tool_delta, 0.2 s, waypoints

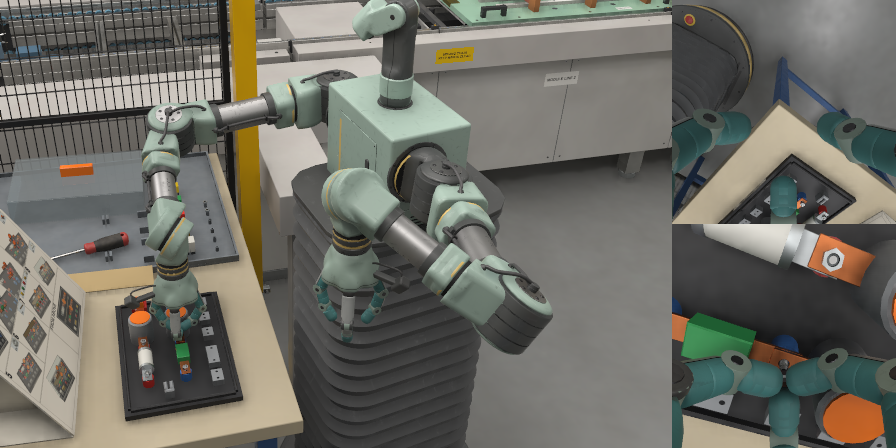R -286 1111 1264, -1 100 0, -10 0 99, 4, tips 0 -10 132, 10 5 132, -9 5 132. L 42 868 1022, 0 100 0, -8 0 -100, 47, tips 0 32 146, 27 -16 146, -27 -16 147. Base. Camera 2027, 1 56 83, 100 -3 0

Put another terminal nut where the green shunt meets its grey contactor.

R499500505500500500496t500503497i496496496m504498497 L500500500500500500501t500500500i501500501m500500500 B500500500
